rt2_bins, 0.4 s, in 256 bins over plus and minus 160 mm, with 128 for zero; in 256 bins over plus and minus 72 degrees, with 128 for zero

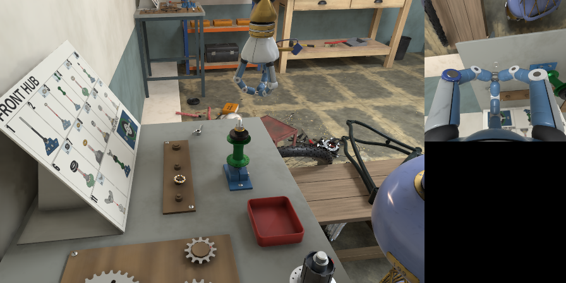R 238 -439 132, 0 1 -100, 78 63 1, 13, tips 0 -15 132, 13 7 132, -12 7 132. Base. Camera 619 215 451, -31 -79 -53, -93 37 -1

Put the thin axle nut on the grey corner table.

0 124 125 52 128 128 91 255 128 128 128 129 128 128 128 128 128 128 128 128
